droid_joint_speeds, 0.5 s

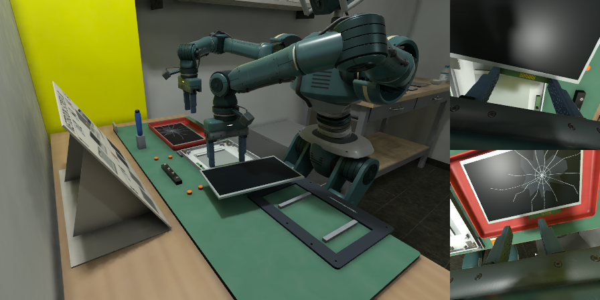R joints 109 62 -109 109 -82 85 -139, 430 -296 117, -1 0 -100, 7 -100 0, 43. L joints 106 20 -117 91 -76 74 -30, 475 88 70, -1 8 -100, 100 -9 -2, 79. Torso joints 388. Base. Camera 793 647 392, -44 -80 -41, -88 48 2

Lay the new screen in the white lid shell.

[0.00, 0.00, 0.00, 0.00, 0.00, 0.00, 0.00, 0.61, -0.01, -0.16, 0.08, 0.15, -0.08, 0.00, -0.30, 0.37, 0.000, 0.000, 0.000, 0.000]
